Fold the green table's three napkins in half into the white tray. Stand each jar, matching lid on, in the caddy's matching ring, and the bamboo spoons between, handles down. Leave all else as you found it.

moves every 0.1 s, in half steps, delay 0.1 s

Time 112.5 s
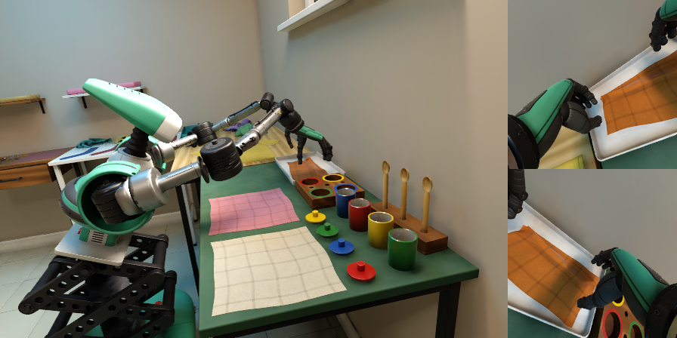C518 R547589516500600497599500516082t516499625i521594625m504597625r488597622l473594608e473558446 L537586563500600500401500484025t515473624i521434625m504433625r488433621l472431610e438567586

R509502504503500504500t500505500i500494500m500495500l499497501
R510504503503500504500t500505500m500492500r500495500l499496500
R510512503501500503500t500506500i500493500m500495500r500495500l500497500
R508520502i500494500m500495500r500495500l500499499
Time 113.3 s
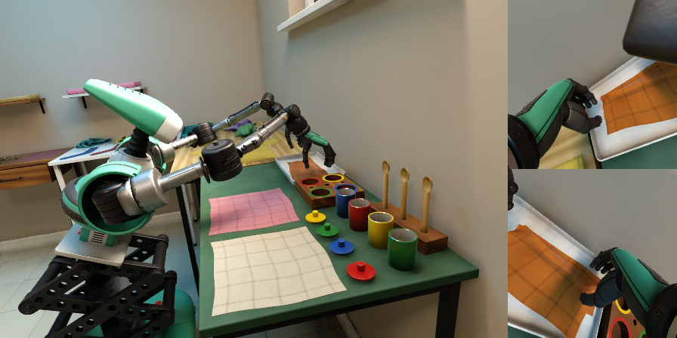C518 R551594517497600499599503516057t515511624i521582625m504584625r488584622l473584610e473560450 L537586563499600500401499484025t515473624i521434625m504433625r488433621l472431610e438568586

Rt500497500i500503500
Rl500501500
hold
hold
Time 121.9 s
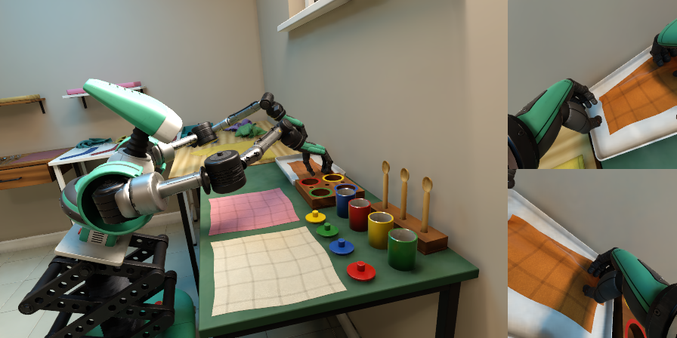C518 R551601516514599502598486515025t515527624i521567625m504567625r488567622l472569609e475565439 L537586563500600500401500484025t515473624i521434625m504433625r488433621l472431610e438568586

R485504499
R485504499t500497500
R486504497
R485504499t500496501
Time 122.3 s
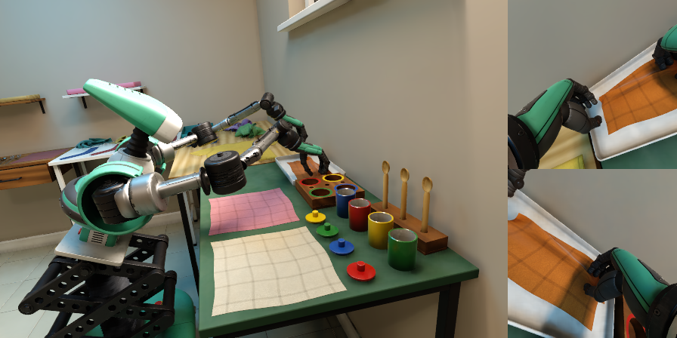C518 R548601517514599502598486515022t515530624i521567625m504567625r488567622l472569609e475565438 L537586563500600500401500484025t515473624i521434625m504433625r488433621l472431610e438568586

R485504499t500495501
R485504499t500496501r500498500l500498500
R485506499t500502500i500498500m500499500r500494500l500495500
R488506501t501507499i500495499m500498500l500495500
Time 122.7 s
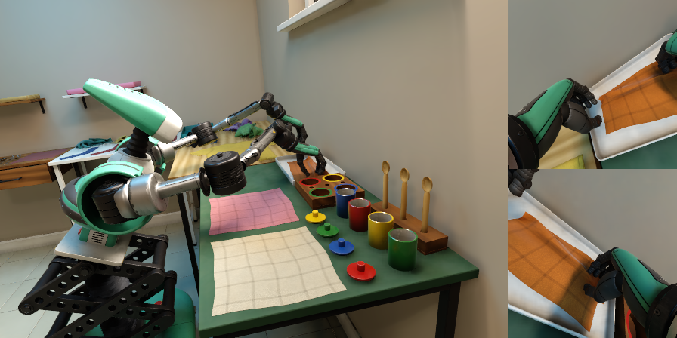C518 R545601517514599502598486515023t515529624i521567625m504567625r488567622l472569609e475565436 L537586563500600500401500484025t515473624i521434625m504433625r488433621l472431610e438568586

R494506499t501507498m500497499l500496500
Rt501504499r500498500l500497500
Rt500499500i500499500m500499500r500498500
Rt500497501i500501500
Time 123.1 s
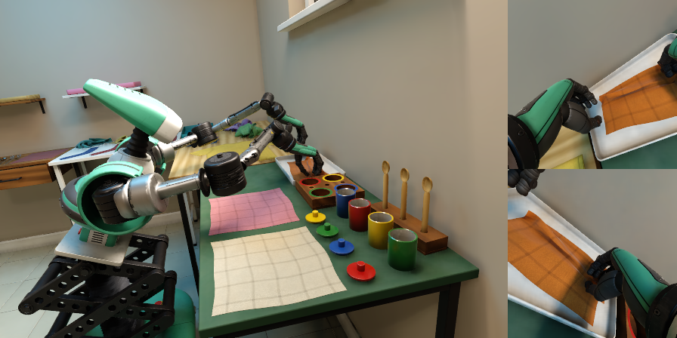C518 R544602517514599502598486515013t516536622i521563624m504564624r488562622l472564609e475566435 L537586563500600500401500484025t515473624i521434625m504433625r488433621l472431610e438568586

R501500498t500496502
R499490497499500502500t500495502i500501501l500499500
R498480495499500506500
R498466490497498510500r500499500
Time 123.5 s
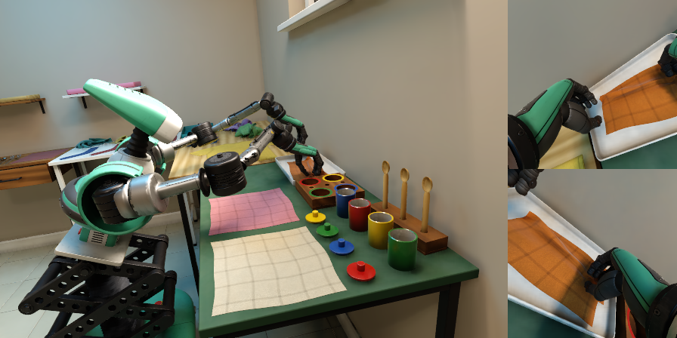C518 R544601517513599502598487515015t516533623i521564625m504564625r488560622l472562609e475565435 L537586563500600500401500484025t515473624i521434625m504433625r488433621l472431610e438568586

R500460487497494512500t499495500i500503500m500502500r500507500l500508500
R500466482497488510500
R500482487499490506500r500507500
hold
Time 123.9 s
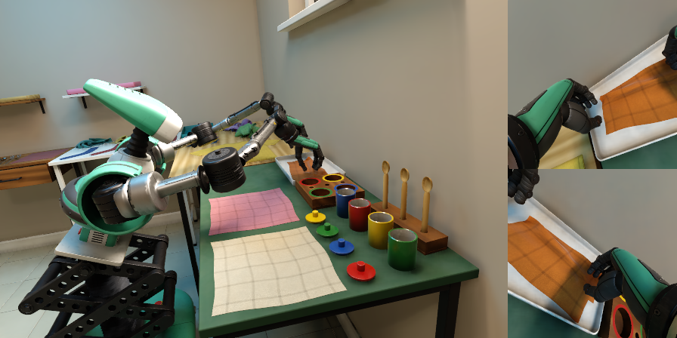C518 R543594514506600501598494520022t515528624i521566625m504566625r488565622l472567609e475563435 L537586563500600500401500484025t515473624i521434625m504433625r488433621l472431610e438567586

R500500500500498500500
hold
hold
Ri500501500
